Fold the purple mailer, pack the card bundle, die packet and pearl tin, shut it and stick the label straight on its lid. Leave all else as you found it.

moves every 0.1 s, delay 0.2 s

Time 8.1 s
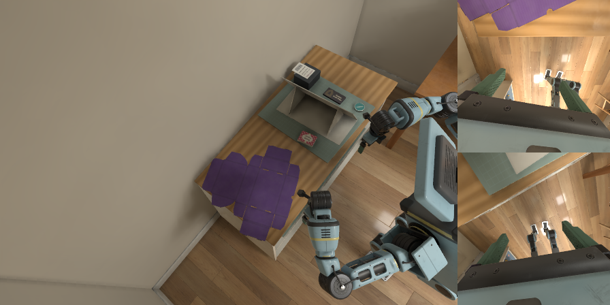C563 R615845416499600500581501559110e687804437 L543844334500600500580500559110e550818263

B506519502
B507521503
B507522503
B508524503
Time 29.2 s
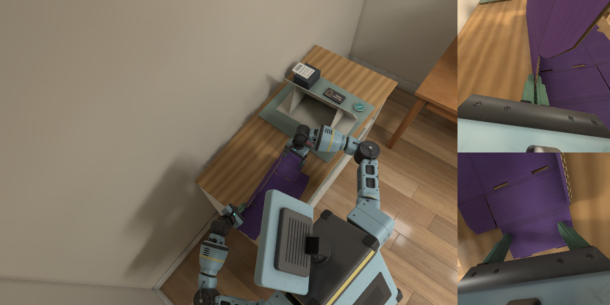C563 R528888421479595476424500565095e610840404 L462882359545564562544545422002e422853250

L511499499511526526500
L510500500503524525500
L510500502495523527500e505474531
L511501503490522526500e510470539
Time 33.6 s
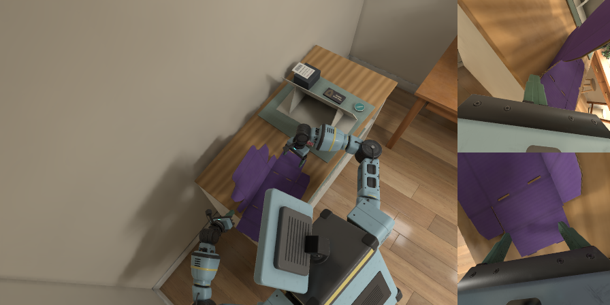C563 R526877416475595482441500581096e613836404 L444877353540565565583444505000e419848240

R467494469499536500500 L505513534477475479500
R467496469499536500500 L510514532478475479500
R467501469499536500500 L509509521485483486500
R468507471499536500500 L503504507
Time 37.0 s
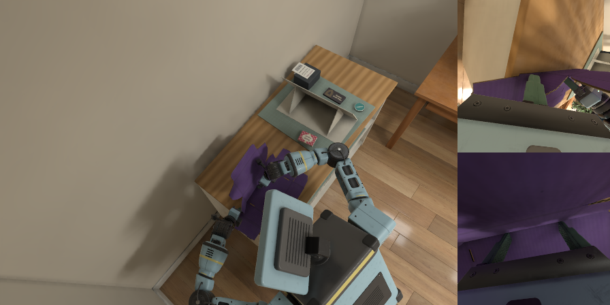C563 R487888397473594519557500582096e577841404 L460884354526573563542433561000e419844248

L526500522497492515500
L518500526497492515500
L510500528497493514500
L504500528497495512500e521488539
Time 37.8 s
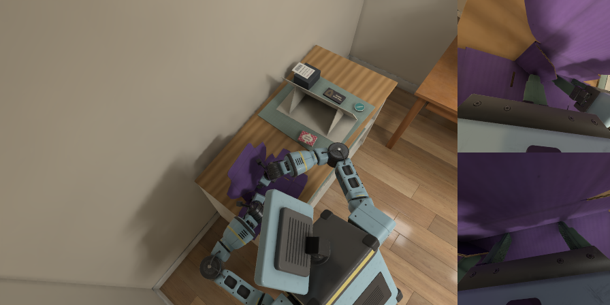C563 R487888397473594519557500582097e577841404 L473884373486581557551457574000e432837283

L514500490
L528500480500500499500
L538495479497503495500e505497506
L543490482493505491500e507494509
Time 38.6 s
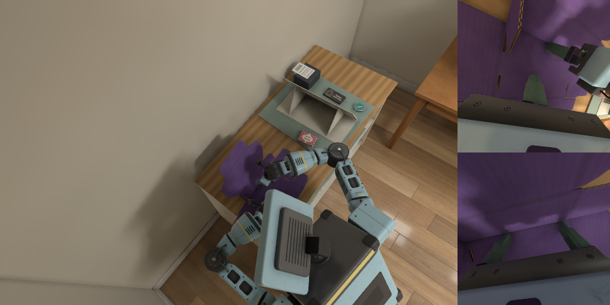C563 R487888397473594519557500582097e577841404 L496880364500587549551459575000e437836289

L542500476492507488500e509508508
Re501502500 L541503476492506490500e510508509
L531515482495503494500e511513508
L520525490e507516504
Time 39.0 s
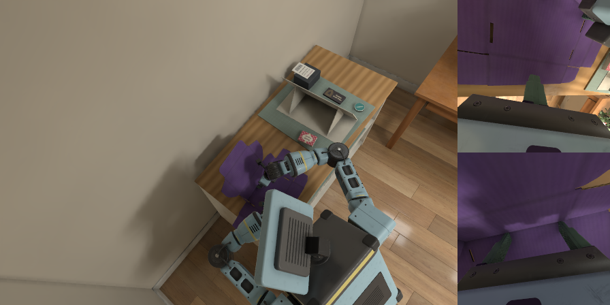C563 R487888397473594519557500582097e577840404 L516878354520590538551458575000e441839293

L509519496
L502506499
hold
hold
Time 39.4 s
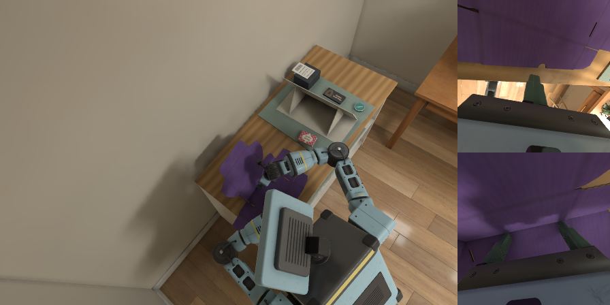C563 R487888397473594519557500582097e577840404 L524885350523591535551458575000e443844294

hold
L499511501
L499519502
L495514505
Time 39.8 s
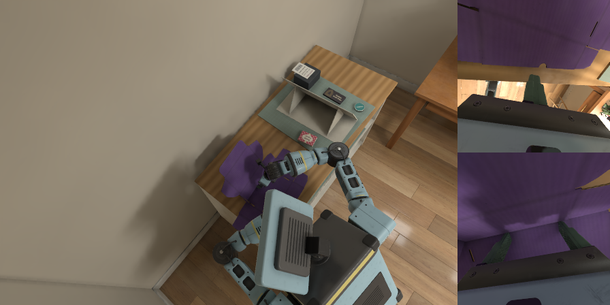C563 R487888397473594519557500582097e577840404 L524888350523591535551458575000e443845294

L491505507
L490503508
L493500506
L495497504
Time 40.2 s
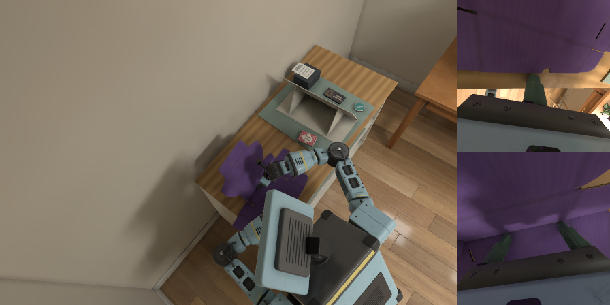C563 R487888397473594519558500582096e577840404 L522889351524591535551458575000e443847293

L495493504
L495489505
L493486506
L491483508
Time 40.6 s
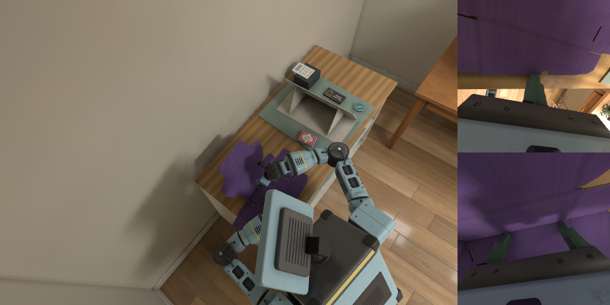C563 R487888397473594519558500582096e577840404 L521886352524591534551458575000e442845293

L488481510e496485499
L484479514e495484498
R504517497 L484481515e494487497
L500492503e501493502
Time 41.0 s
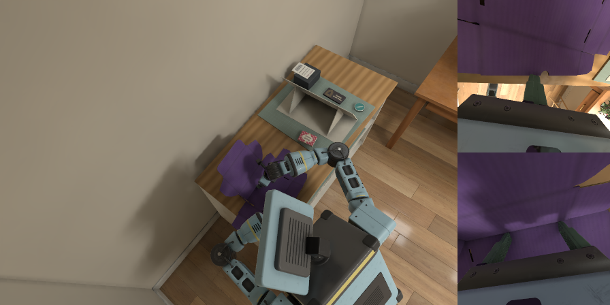C563 R487888397473594520558500581096e577840404 L518879353525591534551458575000e441840293

L517505489
L520520486
L512529491
L505521497
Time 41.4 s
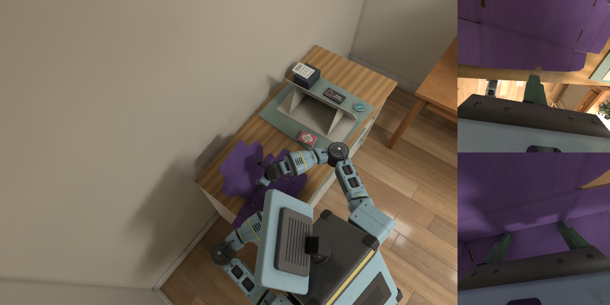C563 R487888397473594520558500581096e577840404 L523882350523591535551458575000e443841295

hold
L500501501
hold
L499501501
L495502504
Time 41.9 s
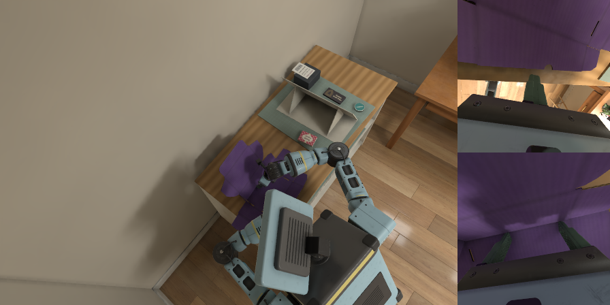C563 R487888397473594520558500581096e577840404 L524886350523591535551458575000e443844294

L491503506500501500500
L490495507
L490487508
L488485508e494487497
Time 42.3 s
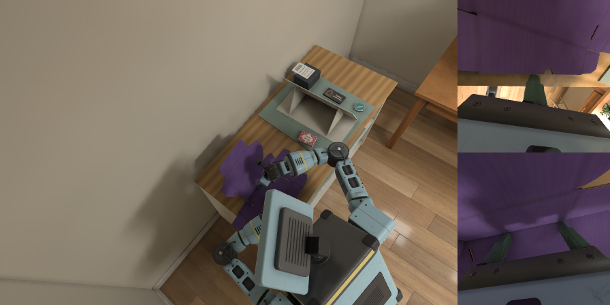C563 R487888397473594520558500581096e577840404 L521885352524591535552458574000e442844293

L483486509500500500500
L477488510
L472491511501499501500
L467491513505496503500
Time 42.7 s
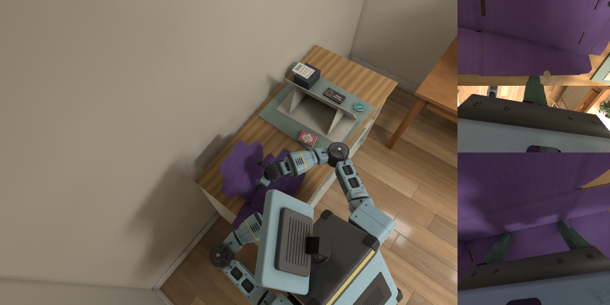C563 R487888397472594520558500581096e577840404 L515878354525590535552457574000e439840291

L464492514510494505500
L467500516511494506500
L473509518509495505500
L478516517e494505492
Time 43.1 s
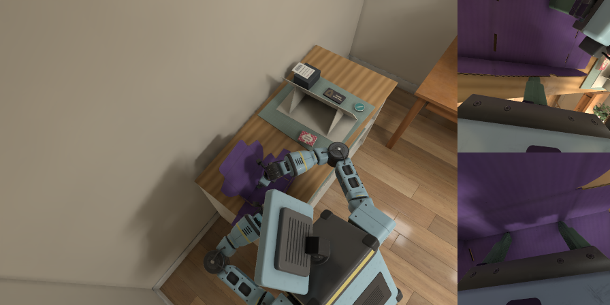C563 R487888397473594520558500581096e577840404 L502876358518587546550452572000e434839284

L482521514501498501500
L487524510
L491525507
L493525506
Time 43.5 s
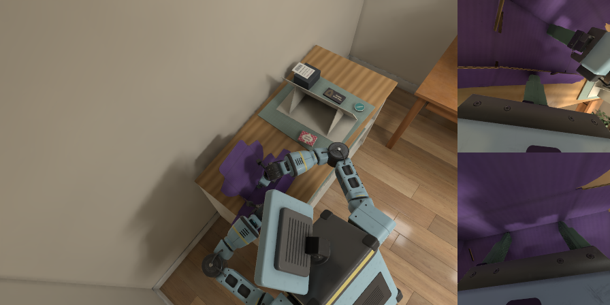C563 R487888397472594520558500581096e577840404 L495881363515584552550449570000e432842282

L494523504
hold
L496518503
L499508501
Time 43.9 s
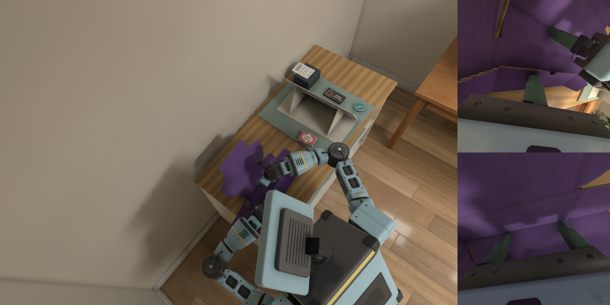C563 R487888397472594520558500581096e577840404 L494883364514584553550448569000e432843281

L503496497
L511486491494502499500
L518481486491504497500
L523485482489505495500e507486510
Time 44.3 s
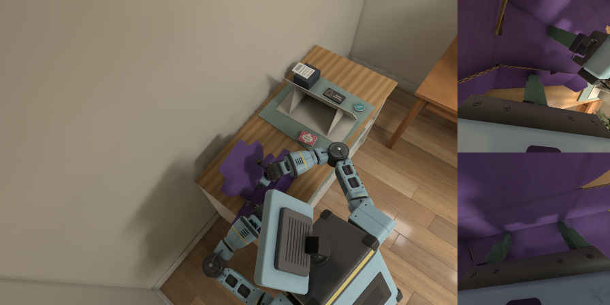C563 R487888397473594520558500581096e577840404 L496879362515586549550451571000e433841283

L524492479489505495500
L517502473492504497500
L506511467
L498514465
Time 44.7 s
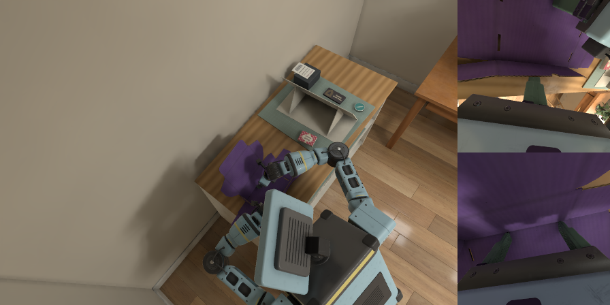C563 R487888397473594520558500581096e577840404 L506876351524591535552458574000e434838285

L493515467
L489517468
L487516472e485507473
L491509483
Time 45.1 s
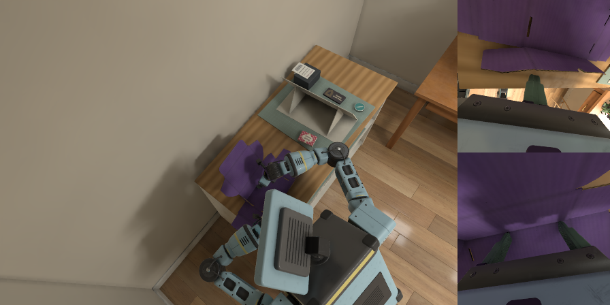C563 R487888397473594520558500581096e577840404 L504882337524591535552458574000e428843275

hold
L500501501
hold
hold
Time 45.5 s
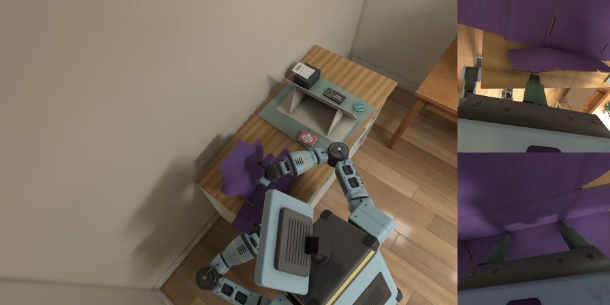C563 R487888397473594520558500581096e577840404 L502884333524591535552458574000e426843270

hold
L480501497
L462501494500501500500
L458501503
L464501516
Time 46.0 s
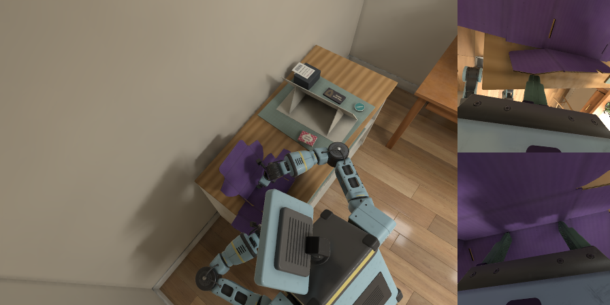C563 R487888397473594520558500581096e577840404 L494884330524591535552458574000e423843262

L473501526e499496499
L482500532
L494500535
L504500536
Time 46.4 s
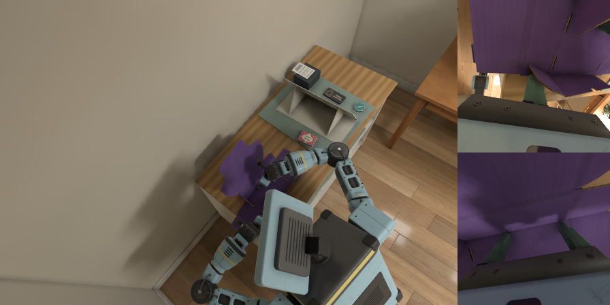C563 R487888397473594520558500581096e577840404 L482885340525591534553458574000e422842260

L512501531
L517500524
L521500518
L525501513e513497522
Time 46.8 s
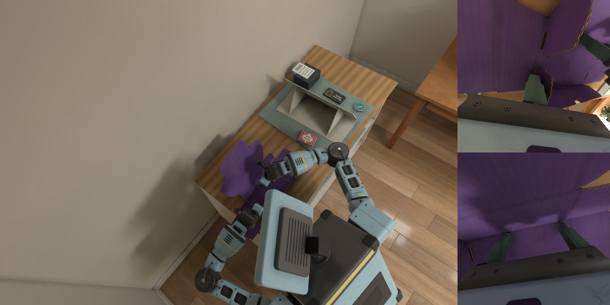C563 R487888397473594520558500581096e577840404 L485884353525591534553458574000e427843272

L528501505
L527500500
L516501498
L502501501
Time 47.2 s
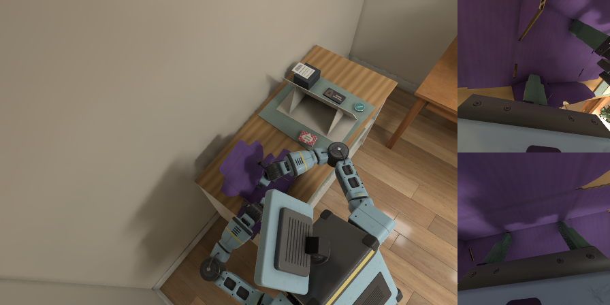C563 R487888397473594520558500581096e577840404 L495884356524591534553458574000e432842281

L486501512
L474499521
L480492516
L493484506
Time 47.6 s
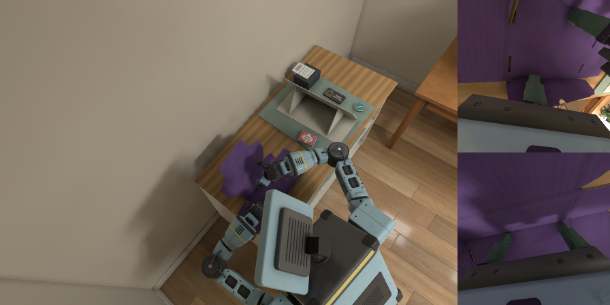C563 R487888396473594519558500581096e577840404 L493884359524591535553458574000e432842281

L500479501
L500480500500503501540
L499480501501515505540e503483506
L499480501502528509540e505481508
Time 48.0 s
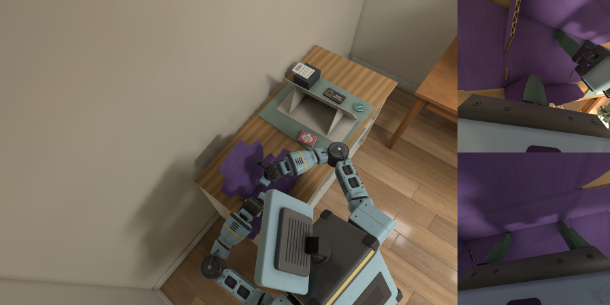C563 R487888396473594519558500581096e577840404 L490877361524591534553458573000e431838281

L497481499502534511540
L494482497502535512540
L491484495502535512540
L487488494502534511540
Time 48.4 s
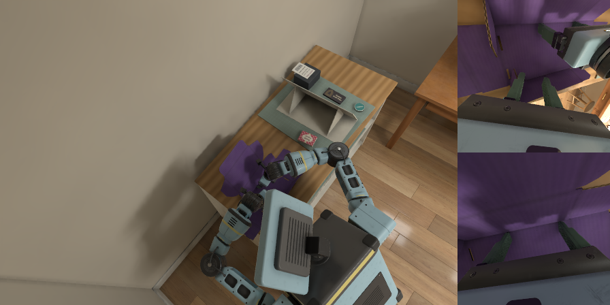C563 R487888396473594519558500581096e577840404 L489868361524593526584466543051e433831284

L483492492502535512534
L482496491502535512500e498490497
L481499493502535512500e498491497
L481503495502534511500e498495497
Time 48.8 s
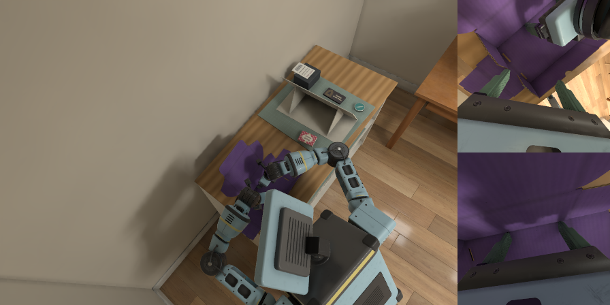C563 R487888396473594519558500581096e577840404 L483863357518597517598483492106e433826284

L484509501502529510500
L489514505501522508500
L495511505500512504500
L498504503500504501500
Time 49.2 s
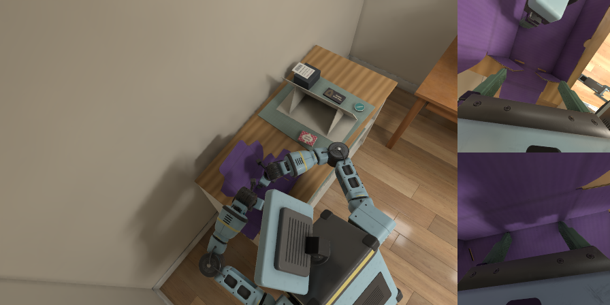C563 R487888396473594519558500581096e577840404 L476865355509599512585498448106e433826284

hold
hold
hold
L490502509495501494503
L481504516491502489500
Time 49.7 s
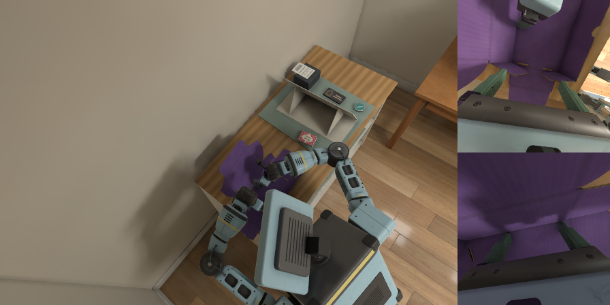C563 R487888396473594519558500581096e577840404 L475867356508599511581500442106e433827284

L486513512494501492500
L498519504
L511515493500500500500
L520510485500500501500
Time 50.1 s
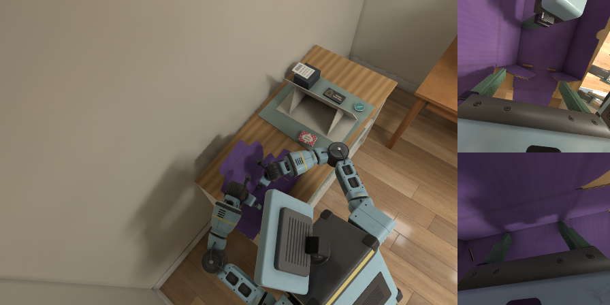C563 R487888396473594519558500581096e577840404 L470870360519598503579486441109e435831286

L517512488503499505500
L507514496506498508482e496498495
L500513501504499506500
R503513498 L498518502501500503465
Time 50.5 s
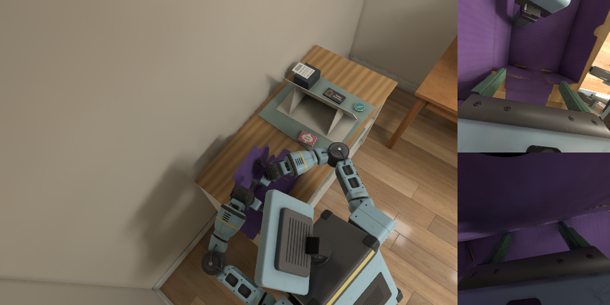C563 R487888396473594519558500581096e577840404 L476871356511599511581498442107e433830284

R503499498 L497518503
R504482498498500498460 L495517504
R509465499499500500460 L496517503
R517459498499500500460
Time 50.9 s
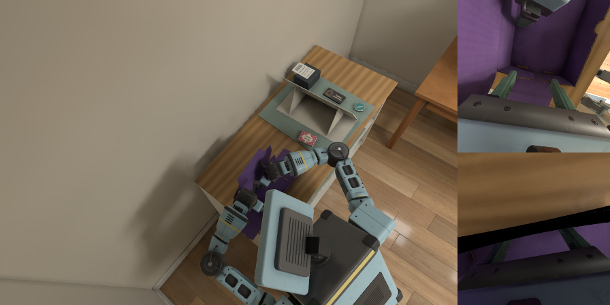C563 R488884396474595518558500581088e577838404 L475873357508599513581501441069e433830284

R524462501497500500460
R528467507494499501460e531484502
R532480516491498502460
R536490525489498503470
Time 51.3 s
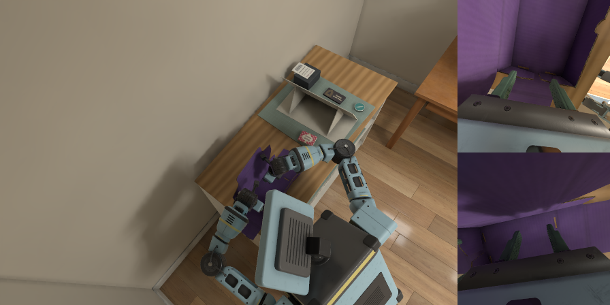C563 R499867396473595514558504582030e587831406 L475873357507599514581502441069e433830284

R537498529488499503500
R536501531488499503500
R530504535488498503500
R522507541488498503500e515504496
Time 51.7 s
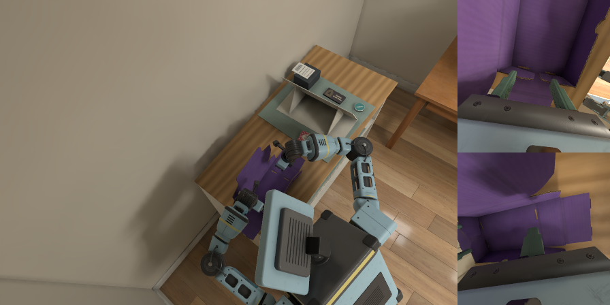C563 R513864407470595499555519581000e606833405 L475873357507599514581503441069e433830284

R507511544488498503500e495503501
R493514544489498503500
R483516539490499502500
R477515535490499502500
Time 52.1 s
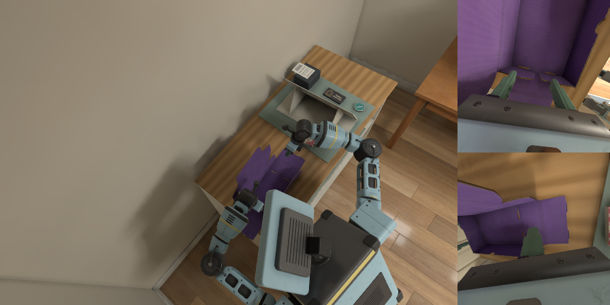C563 R520867424466592480551536578000e605835405 L475873357507599514581503441069e433830284

R471516526491499502500
R465517514491499503500
R460518504490498503500
R458519492490498502500
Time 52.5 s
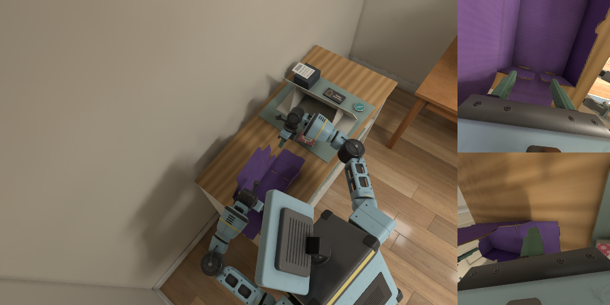C563 R507874437462585463548552571000e584838405 L475873357507599514581503441069e433830284

R460519481489499503500
R465519473489499503500
R480516475490499503500
R509509490e520510505
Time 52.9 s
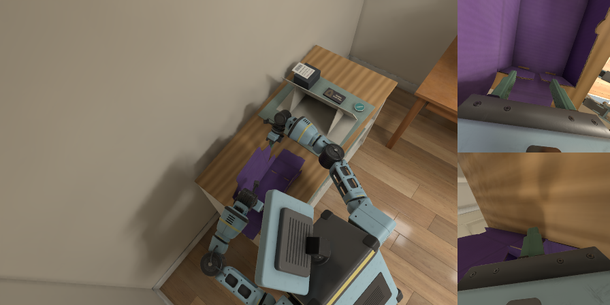C563 R491881428461576448544565562000e566842401 L475873357507599514581503441069e433830284

R530504501499501501500e541505509
R531502498501503502500
R526502490502504503500
R522502485504505504500
